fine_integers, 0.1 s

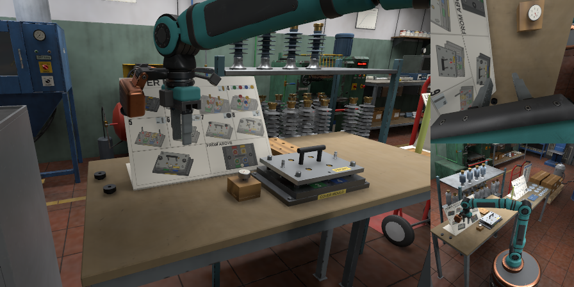R 614 112 138, 0 -1 -100, -100 10 0, 43. Base. Camera 81 434 315, 75 -60 -30, -62 -78 1
61365,11207,13761,21038,-23200,80,4272,0,0,0

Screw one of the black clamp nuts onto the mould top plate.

64790,17130,12394,21483,-22891,27,4272,3,-5,1
